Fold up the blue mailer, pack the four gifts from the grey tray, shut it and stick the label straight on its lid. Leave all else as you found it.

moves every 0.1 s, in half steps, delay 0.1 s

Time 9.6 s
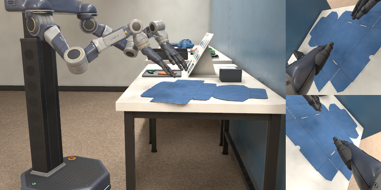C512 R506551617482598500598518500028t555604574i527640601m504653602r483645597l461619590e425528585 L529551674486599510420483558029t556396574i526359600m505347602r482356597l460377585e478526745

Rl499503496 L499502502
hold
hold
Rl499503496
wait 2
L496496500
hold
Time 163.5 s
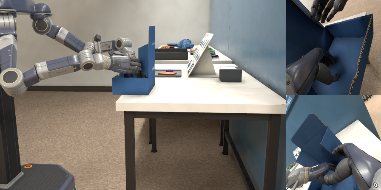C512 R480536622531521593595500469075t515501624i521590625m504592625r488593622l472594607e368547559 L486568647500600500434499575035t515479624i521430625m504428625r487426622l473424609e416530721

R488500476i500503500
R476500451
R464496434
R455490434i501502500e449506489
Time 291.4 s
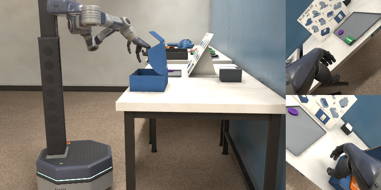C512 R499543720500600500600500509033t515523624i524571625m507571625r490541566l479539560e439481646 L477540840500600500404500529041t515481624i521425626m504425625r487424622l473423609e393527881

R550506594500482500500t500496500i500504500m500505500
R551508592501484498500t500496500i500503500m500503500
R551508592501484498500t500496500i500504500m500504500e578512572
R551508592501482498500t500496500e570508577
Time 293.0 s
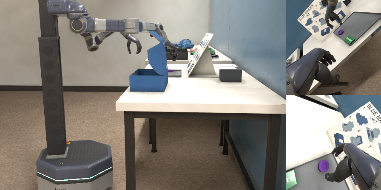C512 R540550794500600499585501553066t515507624i524588625m506587625r490541566l479539560e478493712 L477540841500600499404500529041t515481624i521425626m504425625r487424622l473423609e392527881

hold
R499504497
R500538500
R499570502
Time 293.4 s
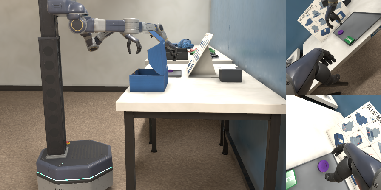C512 R541554794500600499585500553066t515507624i524588625m506587625r490541566l479539560e478495712 L477540840500600499404500529041t515481624i521425626m504425625r487424622l473423609e392527881

R498566499
R499542497e498518508
R499530497
R496526498
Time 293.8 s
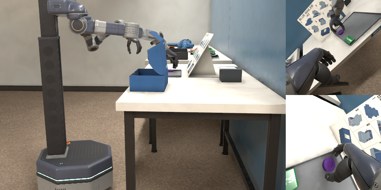C512 R541565794500600499585500553066t515507624i524588625m506587625r490541566l479539560e478500714 L477540840500600499404500529041t515481624i521425626m504425625r487424622l473423609e392527881

R496516498
hold
hold
Rt500505500i500495500m500496500
Rt500513500i500487500m500488500
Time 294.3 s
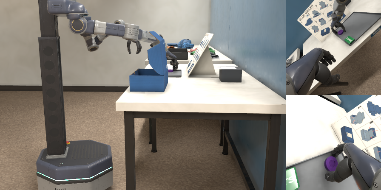C512 R541567794500600499585500552065t515507624i524587625m506587625r490541566l479539560e477502714 L477540840500600499404500529041t515481624i521425626m504425625r487424622l473423609e392527881

Ri500487500
Rt500501500i500499500m500500501
Rt501504500i499499500m500499500r500500499l500500499
Rt501511499i499496500m500496499r500500497l500500498
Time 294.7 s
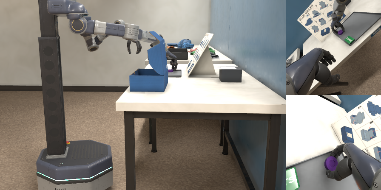C512 R541567794500600499585500553050t515515624i524578625m506580626r490541566l479539560e477502714 L477540840500600499404500529041t515481624i521425626m504425625r487424622l473423609e392527881

Rt501518497i499491499m500490498l501500497
Rm500492498r500500497
Rt501517497i499490499m500490498r500500497l501501497
hold
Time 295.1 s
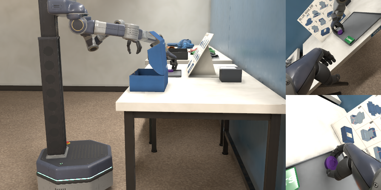C512 R541567794500600499585500553043t515519624i524576625m506578625r490541563l479539556e477502714 L477540840500600499404500529041t515481624i521425626m504425625r487424622l473423609e392527881

Rr500500497l500500498
Rr500500497l500500498
hold
R497498496r500501497l500501498
hold
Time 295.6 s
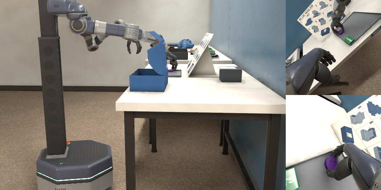C512 R541567794500600499585500553043t515518624i524575626m506577625r491541559l479540553e477501714 L477540840500600499404500529041t515481624i521425626m504425625r487424622l473423609e392527881

hold
Rr499501498l500501499
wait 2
Rt501509498i500495499m500496499
Rt500501500i500500501m500499500r501500501l500499501
Rt500498500i500502500m500502500
Rt500498500i500503500m500503500
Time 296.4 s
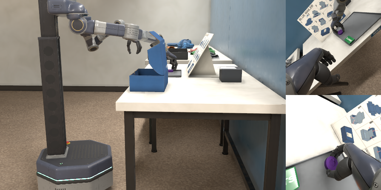C512 R541567794500600499585500553047t515516625i524577626m506578625r491542557l478540552e477501714 L477540840500600499404500529041t515481624i521425626m504425625r487424622l473423609e392527881

Rt500497500i500504499m500504500
Rt500495500i500504500m500504500r499499502l501500502
Rt500496500m500501500r499500503l500500502
Rt500498500r499499504l501499505
R497500496l500499504
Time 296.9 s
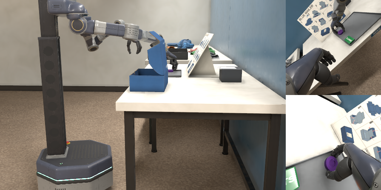C512 R541567794500600499585500553055t515512624i524581626m506582625r490541560l478540554e477501714 L477540840500600499404500529041t515481624i521425626m504425625r487424622l473423609e392527881

R497502496l500499504
R497502496r500500502l500500502
Rl500500502
Rt500504500i500496500m500496500r500499504
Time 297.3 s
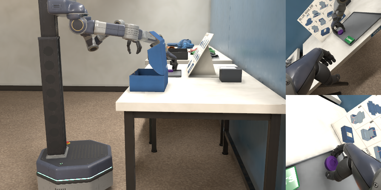C512 R540568794500600499585500552055t515512624i524581626m506581625r490541563l478539558e477502714 L477540840500600499404500529041t515481624i521425626m504425625r487424622l473423609e392527881

Rt500505500i500495500m500495500l501500501
Rt500505500i500495500m500495500
Rt500504500i500495500m500495500
Rt500501500i500498500m500499500
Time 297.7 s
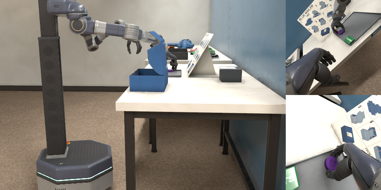C512 R540568794500600499585500553046t515515625i524576626m506576626r490540566l479539560e477502714 L477540840500600499404500529041t515481624i521425626m504425625r487424622l473423609e392527881

Rt500507499i499496499m500497499r500501499l500500499
Rt501514497i499494498m500494498r500500497l500500497
Rt501518497i499492498m500492498l501500497
R499498497r500500497
Rt501517497i499490499m500491498r500500497l501501497
hold
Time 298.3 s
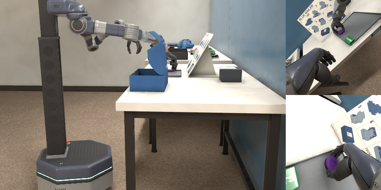C512 R541568794500600499585500553043t515518624i524575625m506576625r490540563l479539557e477502714 L477540840500600499404500529041t515481624i521425626m504425625r487424622l473423609e392527881

Rr500500497
Rr500501497l500500498
hold
Rr500501497l500500498 Lt500504501i500495501m500498500r500501500
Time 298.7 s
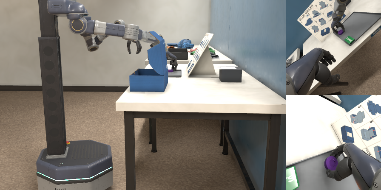C512 R541568794500600499585500553043t515517624i524575626m506576625r490540559l479540554e477502714 L477540840500600499404500529041t515481624i521425626m504425625r487424622l473423609e392527881

Lt500513502i501485502m501490502r501514494l501505499
Lt500523501i502477501m501480502r502532475l503523491
Rr500501499l500501499 Lt501526498i502478498m502474500r502534455l507538471
Lt501519497i502484497m502478498r502519457l505531456
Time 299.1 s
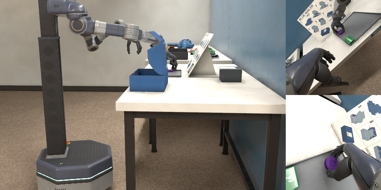C512 R541568794500600499585500553043t515517624i524575626m506576625r490541557l479540552e477502714 L477540840500600499404500529075t514498626i523406627m505411627r488448607l475438605e392527881

Lr501506472l503515461
Rr499501499l500501499 Li500496499
Lm500499500r500500498
Lr500500498l500499498
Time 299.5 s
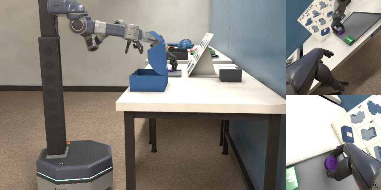C512 R541568794500600499585500553043t515517624i524575626m506576625r490542556l478542551e477502714 L477540840500600499404500529096t515512623i524394624m506394625r490461570l479462561e392527881

R496494498 Lr500500498
R497476496503500499500
R499452497 Lr500500498
R500422496e505458494
